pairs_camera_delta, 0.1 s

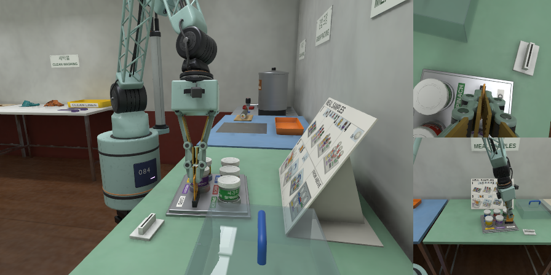R -29 96 713, -1 100 -5, -100 -1 10, 2. Base. Camera 1205, -2 -97 -23

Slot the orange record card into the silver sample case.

position x=+0 y=+3 z=+1 rotation rx=-1.3 ry=+0.0 rz=+0.1 grip=-1 | base forward=+0 left=+0 turn_left=+0.0
